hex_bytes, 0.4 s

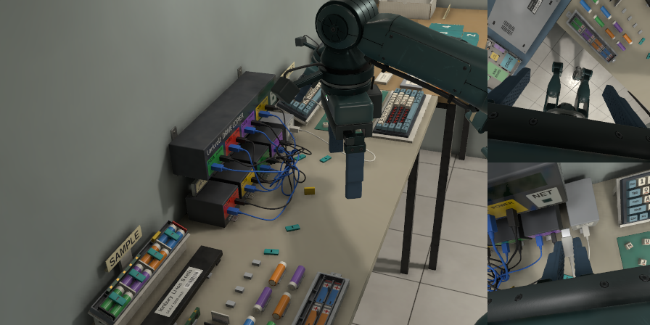R 110 742 1557, -46 87 20, 41 1 91, 15. L 108 450 711, 0 100 0, -6 0 100, 110. Base. Camera 915, -4 52 85, 100 7 0

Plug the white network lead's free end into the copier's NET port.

9507428C7800800800FFF800800800800800800000800800800
